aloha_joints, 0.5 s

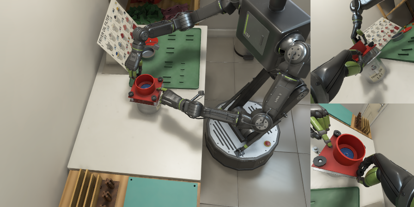R joints 52 29 -30 71 57 -74 -21, 625 -232 924, 0 -1 -100, 80 60 -1, 22, tips 15 28 125, 24 66 126, 6 65 125, -10 40 66, -21 39 60. L joints 36 19 -48 81 81 -30 -45, 551 -51 875, 29 -51 -81, -40 71 -58, 0, tips 33 -78 95, 29 -110 121, 5 -40 64, -10 -38 58, -22 -37 55. Torso joints 447. Base. Camera 823 773 2087, -15 -55 -82, -92 38 -9
[0.629, 0.329, -0.830, 1.409, 1.405, -0.520, -0.785, 0.00, 0.033, -0.078, 0.095, 0.029, -0.110, 0.121, 0.005, -0.040, 0.064, -0.010, -0.038, 0.058, -0.022, -0.037, 0.055, 0.901, 0.510, -0.529, 1.231, 0.987, -1.289, -0.370, 0.23, 0.015, 0.028, 0.125, 0.024, 0.066, 0.126, 0.006, 0.065, 0.125, -0.010, 0.040, 0.066, -0.021, 0.039, 0.060, 0.447, 0.000, 0.000, 0.000]

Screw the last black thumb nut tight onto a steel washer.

[0.633, 0.330, -0.837, 1.405, 1.390, -0.527, -0.770, 0.00, 0.033, -0.078, 0.095, 0.028, -0.101, 0.124, 0.005, -0.040, 0.064, -0.010, -0.038, 0.058, -0.022, -0.038, 0.055, 0.826, 0.364, -0.538, 1.432, 0.229, -1.539, 0.743, 0.04, 0.017, 0.047, 0.119, 0.022, 0.054, 0.123, 0.006, 0.057, 0.122, -0.010, 0.040, 0.062, -0.021, 0.039, 0.055, 0.446, 0.000, 0.000, 0.000]
